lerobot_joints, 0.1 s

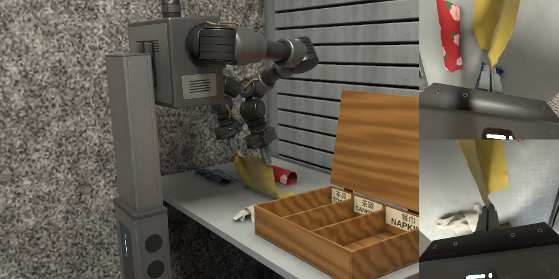R joints 84 -9 -123 107 -70 -27 117, 398 -18 165, 26 -5 -97, 97 0 26, 2. L joints 83 27 -126 125 -61 -41 94, 397 217 164, 25 1 -97, -97 0 -25, 2. Torso joints 928. Base. Camera -636 -1492 639, 46 86 -21, 87 -48 -6
{"right_j1.pos": 84.2, "right_j2.pos": -8.9, "right_j3.pos": -123.0, "right_j4.pos": 106.7, "right_j5.pos": -69.7, "right_j6.pos": -26.7, "right_j7.pos": 116.9, "right_grip.pos": 2, "left_j1.pos": 82.9, "left_j2.pos": 27.2, "left_j3.pos": -125.8, "left_j4.pos": 125.3, "left_j5.pos": -61.4, "left_j6.pos": -41.5, "left_j7.pos": 94.0, "left_grip.pos": 2, "t1.pos": 928.3, "forward.pos": 0.0, "left.pos": 0.0, "turn_left.pos": 0.0}

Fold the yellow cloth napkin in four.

{"right_j1.pos": 82.1, "right_j2.pos": -9.4, "right_j3.pos": -123.9, "right_j4.pos": 106.6, "right_j5.pos": -69.1, "right_j6.pos": -27.0, "right_j7.pos": 116.8, "right_grip.pos": 0, "left_j1.pos": 79.2, "left_j2.pos": 28.0, "left_j3.pos": -123.9, "left_j4.pos": 125.1, "left_j5.pos": -63.0, "left_j6.pos": -42.5, "left_j7.pos": 93.6, "left_grip.pos": 0, "t1.pos": 930.0, "forward.pos": 0.0, "left.pos": 0.0, "turn_left.pos": 0.0}
